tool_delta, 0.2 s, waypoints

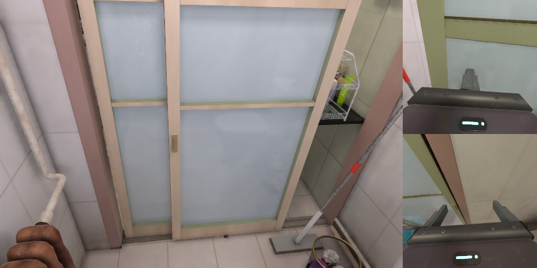R -597 360 1255, 11 57 -82, -99 0 -13, 109. L 503 213 1152, 32 0 -95, -95 0 -32, 0. Camera 1556, 2 56 83, 100 -4 0

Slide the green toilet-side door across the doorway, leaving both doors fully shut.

R501499503501500499500 L502534507496500500505
